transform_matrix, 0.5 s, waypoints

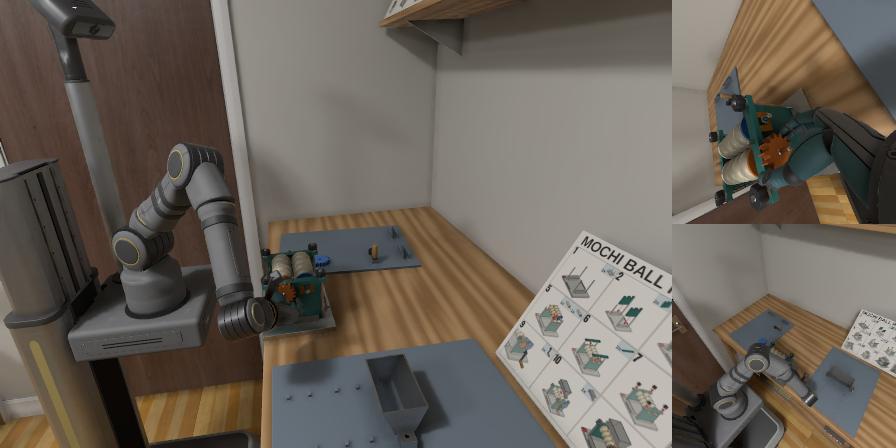R 372 -104 927, -3 100 1, 62 3 -79, 57, tips 13 4 104, 20 74 105, 6 74 106. Base. Camera 405 -881 1391, 11 92 -37, 99 -13 -5
matrix: 0.788 0.615 -0.025 0.372 0.011 0.026 1.000 -0.104 0.615 -0.788 0.014 0.927; gripper: 0.057; thumb: 0.013 0.004 0.104; index: 0.020 0.074 0.105; middle: 0.006 0.074 0.106
base: 0.000 0.000 0.000

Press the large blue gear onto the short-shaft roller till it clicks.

matrix: 0.786 0.616 -0.054 0.376 0.099 -0.039 0.994 -0.145 0.610 -0.787 -0.091 0.947; gripper: 0.074; thumb: 0.013 -0.004 0.104; index: 0.020 0.082 0.105; middle: 0.006 0.083 0.105
